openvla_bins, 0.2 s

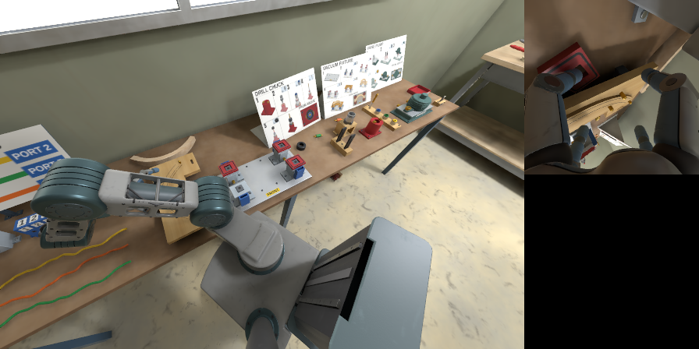R -462 56 752, 24 -23 94, 20 -94 -28, 134, tips 0 -76 158, 76 0 157, 0 77 158, -76 0 157. Base. Head -55 55. Camera 1546, 0 -57 -82

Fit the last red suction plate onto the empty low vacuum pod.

121 143 118 128 128 128 214 128 128 128 128 128 128 128 128 128 128 128 128 128 128 128 128 128
